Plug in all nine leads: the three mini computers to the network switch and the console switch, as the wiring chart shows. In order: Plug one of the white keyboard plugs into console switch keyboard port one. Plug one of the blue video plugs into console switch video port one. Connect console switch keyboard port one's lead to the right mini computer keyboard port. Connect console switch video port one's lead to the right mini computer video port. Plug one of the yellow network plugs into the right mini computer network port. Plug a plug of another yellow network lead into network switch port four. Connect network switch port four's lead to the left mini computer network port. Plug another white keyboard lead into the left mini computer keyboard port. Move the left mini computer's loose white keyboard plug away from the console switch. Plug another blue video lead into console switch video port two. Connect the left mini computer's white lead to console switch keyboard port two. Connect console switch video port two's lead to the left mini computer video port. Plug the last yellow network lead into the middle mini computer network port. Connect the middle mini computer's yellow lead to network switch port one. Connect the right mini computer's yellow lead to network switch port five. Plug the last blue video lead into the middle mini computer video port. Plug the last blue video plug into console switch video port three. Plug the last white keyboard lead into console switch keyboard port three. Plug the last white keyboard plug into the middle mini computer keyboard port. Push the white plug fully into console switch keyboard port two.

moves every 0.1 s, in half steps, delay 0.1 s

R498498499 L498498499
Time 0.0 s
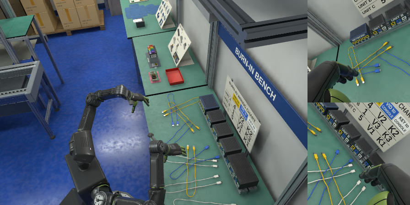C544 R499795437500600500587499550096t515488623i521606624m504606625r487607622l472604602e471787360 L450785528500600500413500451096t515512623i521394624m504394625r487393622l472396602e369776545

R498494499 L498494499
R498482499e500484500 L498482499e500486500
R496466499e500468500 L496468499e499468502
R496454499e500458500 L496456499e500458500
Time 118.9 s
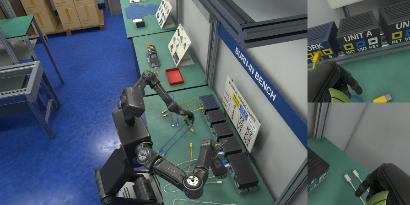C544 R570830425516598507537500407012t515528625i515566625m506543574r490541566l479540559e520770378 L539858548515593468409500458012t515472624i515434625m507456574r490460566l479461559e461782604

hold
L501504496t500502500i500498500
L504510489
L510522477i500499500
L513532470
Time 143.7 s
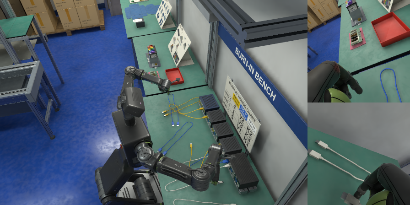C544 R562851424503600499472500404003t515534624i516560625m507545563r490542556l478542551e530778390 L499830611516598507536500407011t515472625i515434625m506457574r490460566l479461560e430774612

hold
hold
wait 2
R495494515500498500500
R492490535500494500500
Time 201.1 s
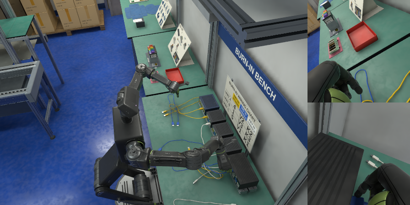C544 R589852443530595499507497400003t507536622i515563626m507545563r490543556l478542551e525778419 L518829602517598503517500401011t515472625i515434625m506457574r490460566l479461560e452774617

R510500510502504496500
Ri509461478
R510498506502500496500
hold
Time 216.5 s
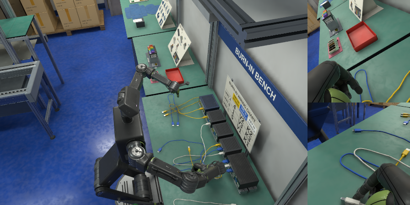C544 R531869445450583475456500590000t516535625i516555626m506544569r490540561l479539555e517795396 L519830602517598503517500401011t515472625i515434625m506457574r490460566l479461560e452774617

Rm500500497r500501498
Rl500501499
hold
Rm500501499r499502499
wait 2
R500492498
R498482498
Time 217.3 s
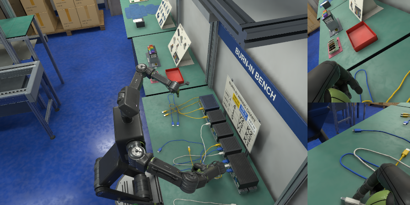C544 R531868445450583475456500590000t516535625i516555626m506545565r490542558l479541553e517795396 L519830602517598503517500401011t515472625i515434625m506457574r490460566l479461560e452774617

R496466500
R496456502504500502500
R490458502520500508500
R484470500536500514500
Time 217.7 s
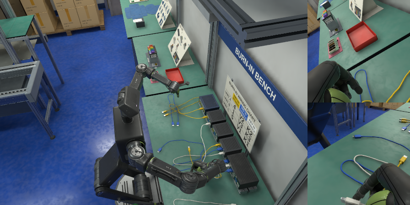C544 R530860445448583480455494589000t515535625i516555626m506545565r490542558l479541553e516793393 L519830602517598503517500401011t515472625i515434625m506457574r490460566l479461560e452774617

R478484498550500522500t501509497
R476494500560500530500t501510497i502490497m500500499l500501499
R474500502562500534500t501512496i502488496r500501499
R474504502560500534500t501513496i502487495m500500498r500501498
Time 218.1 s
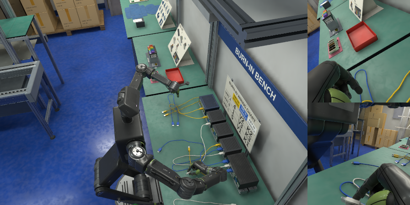C544 R525858447433573513461450577000t516535624i516555626m506545564r490542558l478541552e513803391 L519829602517598503517500401011t515472625i515434625m506457574r490460566l479461560e452774617

R478510502552498530500t501514495i502486494l500500499
R482516504538498524500t502516495i503484494
R486520504520500514500
R492522502506500506500t501513496i502487496
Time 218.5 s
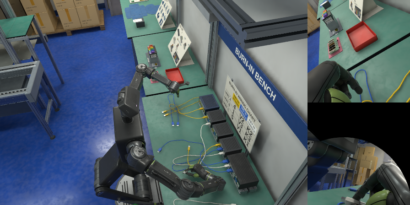C544 R521860448422554531471425559000t516536624i516554626m506545563r490543556l478541551e512813395 L519830602517598503517500401011t515472625i515434625m506457574r490460566l479461560e452774617

R496518500t500508498i501491497
R498510498t500507498i501492497
R498504498m500500501r500500501l501500501
hold
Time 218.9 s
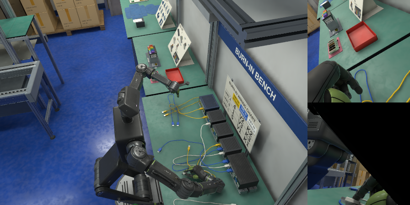C544 R521863448421552532472423558000t516535625i516555626m506545563r490543556l478541551e512817398 L519830602517598503517500401011t515472625i515434625m506457574r490460566l479461560e452774617

Rm500500502r500499501
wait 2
Rt500504499i500496499
Rt500501500i500499500m500500499
Rt500498500i500502500
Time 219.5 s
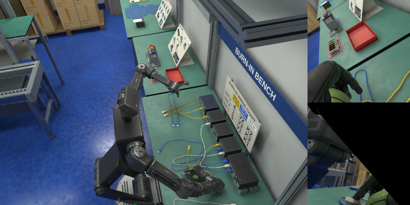C544 R521864448421553531472423558000t516535625i516555626m506545565r490542557l479541552e512817398 L519830602517598503517500401011t515472625i515434625m506457574r490460566l479461560e452774617

R500498500t500496500i500504500
R502496498t500491499i499511499m500500502r500500502l500499501
R504492498t499488499i499513499r500499504l500498503
R508486496t499493499i499509499m500498505l501498503
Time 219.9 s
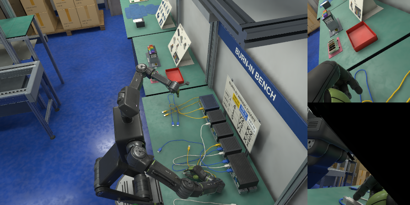C544 R521863448421553531472424558007t516531625i516560626m507545565r490542558l479541552e512817398 L519830602517598503517500401011t515472625i515434625m506457574r490460566l479461560e452774617

R512482496500500496500t499498500m500499504r500500504l500499505
R512482498494502486500t500502500m500500502r500501503
R508482502486506476500m500500502r500500502
R502484506476510460500m500500502r500500502l501500502
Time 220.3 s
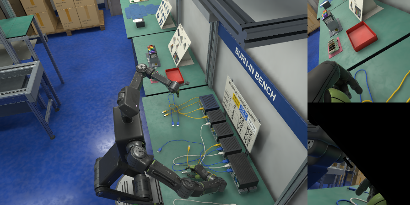C544 R524860447425559530468428561017t515525624i515569625m507544569r490542563l478539558e512812394 L519830602517598503517500401011t515472625i515434625m506457574r490460566l479461560e452774617

R498486510468512446500e478420432
R496488512464514442500m500500502r500499501
R496488514462514442500m500500502r500499501
R496490516462514446500m500500502
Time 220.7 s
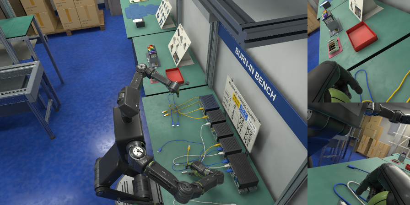C544 R525859449456588517452461579016t515525624i515569625m507543572r490541565l479539559e506795381 L519829602517598503517500401011t515472625i515434625m506457574r490460566l479461560e452774617

R496492516466514450500m500500502
R496494512474510462500r500500501
R498494506484506476500
R500496502
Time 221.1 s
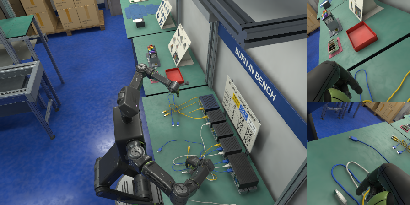C544 R526858452488599497453497588016t515525624i515569625m507543574r490540566l479539559e503787377 L519830602517598503517500401011t515472625i515434625m506457574r490460566l479461560e452774617

R498498500498502496500
hold
R498498498500500500500
R498498498500500502500t500504500i500496500
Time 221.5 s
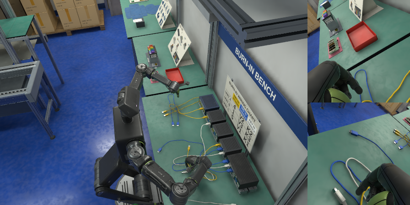C544 R526858452491600495454500589016t515525624i515569625m507543574r490540566l479539559e503787377 L519830602517598503517500401011t515472625i515434625m506457574r490460566l479461560e452774617

R496502500496506508500
R494506500492514514500i500496500
R492512500490524526500t500503499i500497499r500500499
R490516502486534540500t500501500i500499500r500499500
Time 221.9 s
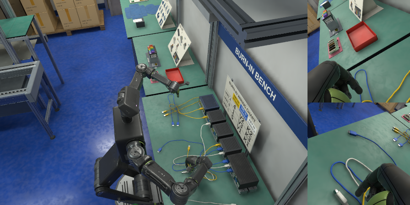C544 R525859452485599493458500591010t515529624i515565625m507543574r490540566l479539559e504787378 L519830602517598503517500401011t515472625i515434625m506457574r490460566l479461560e452774617

R490522500486540548500t500503499i501496499r500500499
R490524498488540546500t500508498i501492498m500500497r500500497l500500498
R490522498494530532500t501512497i502487497l500500497
R492520498498516518500t500498501i500502501m499500501r500500501l500500501
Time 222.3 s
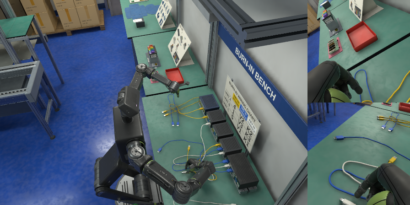C544 R522863452452587493485500599004t515533623i516561624m507543573r490540565l479539559e507791381 L519830602517598503517500401011t515472625i515434625m506457574r490460566l479461560e452774617

R494518498498506508500t499493502i498508502l500500502
R496518500500502502500i498509502l500500502
R500512500i499504501
R500506500
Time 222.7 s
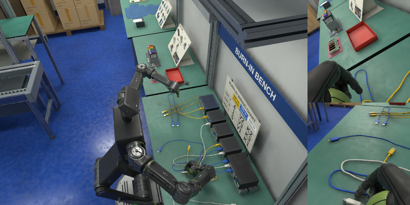C544 R521868452444583496493500600008t515531624i515563625m506543574r490540566l479539560e507795382 L519830602517598503517500401011t515472625i515434625m506457574r490460566l479461560e452774617

hold
R498500498
hold
Rt500499501
Rt500504501i500495500
R498500500
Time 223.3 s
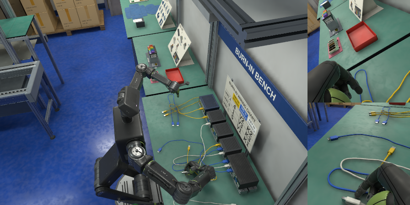C544 R521868452444583496492500600008t515530624i515564625m506543574r490540566l479539560e507795382 L519830602517598503517500401011t515472625i515434625m506457574r490460566l479461560e452774617

R498498500t500505500i501495500
Rt500507499i501494500
Rt500507499
Ri500494500
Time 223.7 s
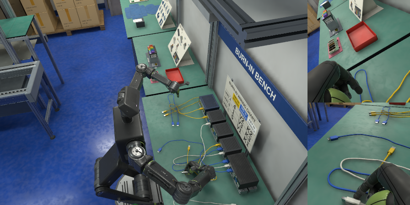C544 R521868452444583496492500600000t516535625i516557626m506543574r490540566l479539560e507795382 L519830602517598503517500401011t515472625i515434625m506457574r490460566l479461560e452774617

Ri501495498
Rt500509497i501490496m500500498r500500498l500500498
R498500500t501515494i503486493m501500497r500500497l501500497
hold
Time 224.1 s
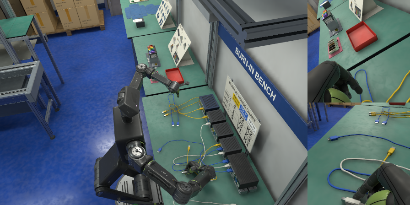C544 R521868452444583496492500600000t515536625i516556626m506543573r490540565l479539559e507795382 L519830602517598503517500401011t515472625i515434625m506457574r490460566l479461560e452774617

Rt501516494i502485494m500500497r500500497l501501497
Rt501515495i502485495m500500497r500500497
Rm500500497l500500498
Rm500500497r500500497l500500498
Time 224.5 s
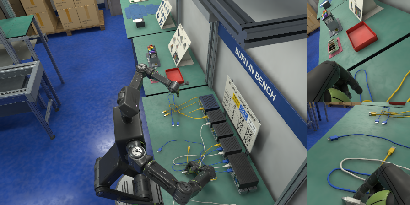C544 R521868452444583496493500600000t515537624i516556625m506543570r490540561l479540555e507795382 L519830602517598503517500401011t515472625i515434625m506457574r490460566l479461560e452774617

hold
R500496500m500500497r500501497l500501498
R500490500
R498482498m500500497l500501498
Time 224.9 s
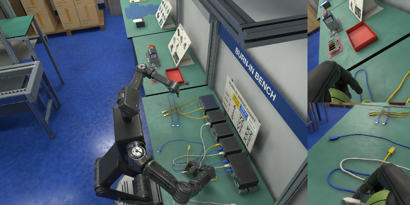C544 R521868452444583496492500600000t515537624i517556626m506543566r490541558l479540553e508795382 L519830602517598503517500401011t515472625i515434625m506457574r490460566l479461560e452774617

R496470496496500498500m500501498r499501499e498476494
R494462494490496496500
R492470494468486492500
R490482496446476486500t502515495m500501499r500501499l500501499
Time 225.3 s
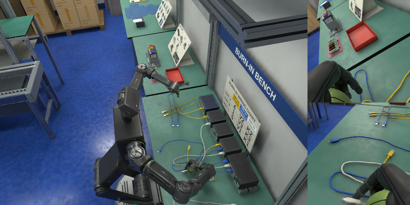C544 R521862451446584489490506599000t515537624i517556626m506544564r490542557l478541551e508788383 L519829602517598503517500401011t515472625i515434625m506457574r490460566l479461560e452774617

R488492496436472480500
R486498492436470476500
R484500490436472474500
R484502488438474474500
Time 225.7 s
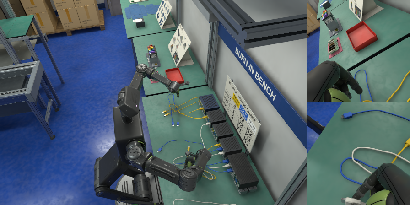C544 R519861448463576447477548585000t515537624i517556626m506545563r490542556l478542551e516779394 L519830602517598503517500401011t515472625i515434625m506457574r490460566l479461560e452774617

R488508490448478478500
R490514490462482482500
R494518492480490490500
R496520496
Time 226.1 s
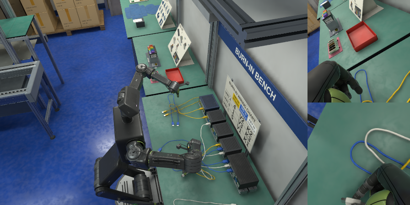C544 R517862445485553417476580555000t515537624i517556626m506545563r490542556l478542551e523773413 L519830602517598503517500401011t515472625i515434625m506457574r490460566l479461560e452774617

R498518498t503514495r500501500
R498512498
R498504498500498500500
hold
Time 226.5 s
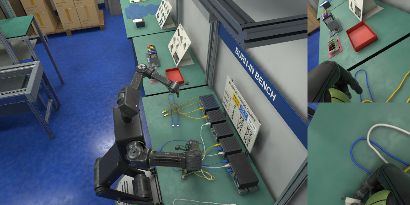C544 R517866445486551415476582553000t515537624i517556626m506545563r490543556l478542550e524775415 L519830602517598503517500401011t515472625i515434625m506457574r490460566l479461560e452774617

Rt501515495
hold
hold
Rt501508497i501491496m500500502r500499502l500499501
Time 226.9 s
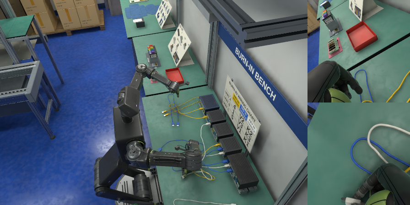C544 R517866445487551415476582552000t515537624i517556626m506545563r490543556l478542550e524775415 L519830602517598503517500401011t515472625i515434625m506457574r490460566l479461560e452774617

Rt500497499i499503498m500499504r500498506l501498505
Rt500489500i498511499m500499509r500498505l501498508
Rt501488500i499513500m500499505r500498507l500499505
R498496500i499511501r500499505
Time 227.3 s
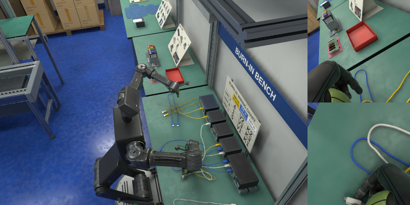C544 R517866445487551415476582552003t515534624i516559624m507544568r490541561l479540555e524775415 L519830602517598503517500401011t515472625i515434625m506457574r490460566l479461560e452774617

R500492504t500496500i500504500m500500502r500499503l500500502
R500488510i500503500r500500502
R502484514502500500500i500501500
R504480510516496500500m500500502
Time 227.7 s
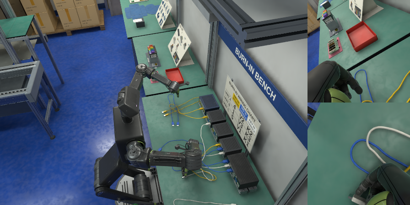C544 R517864447487551415476582553017t515525624i515569625m507544572r490540566l478540559e524774416 L519830602517598503517500401011t515472625i515434625m506457574r490460566l479461560e452774617

R506480504532492500500t500501500i500499500l501499501
R506480496550486504500
R508482490564480506500e454504386
R510484488570480508500
